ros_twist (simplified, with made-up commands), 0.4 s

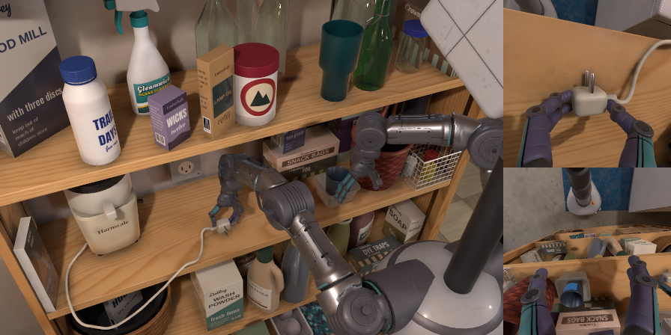R 275 18 184, 0 0 -100, 0 100 0, 83, tips 0 -50 96, 8 49 97, -8 49 97. L 441 287 24, -11 25 -96, 1 97 25, 33, tips 0 25 96, 8 -20 96, -8 -20 97. Camera -321 538 927, 69 -30 -67, -39 -92 0

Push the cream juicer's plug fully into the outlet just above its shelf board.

right_twist: {linear: {x: 0.000, y: 0.000, z: 0.000}, angular: {x: 0.00, y: 0.00, z: 0.00}}
right_gripper: {position: 0.083}
right_thumb: {thumb_x: 0.000, thumb_y: 0.000, thumb_z: 0.000}
right_index: {index_x: 0.000, index_y: 0.000, index_z: 0.000}
right_middle: {middle_x: 0.000, middle_y: 0.000, middle_z: 0.000}
left_twist: {linear: {x: 0.000, y: 0.005, z: 0.024}, angular: {x: -0.04, y: -0.24, z: 0.89}}
left_gripper: {position: 0.019}
left_thumb: {thumb_x: 0.000, thumb_y: 0.000, thumb_z: 0.000}
left_index: {index_x: 0.000, index_y: 0.000, index_z: 0.000}
left_middle: {middle_x: 0.000, middle_y: 0.000, middle_z: 0.000}
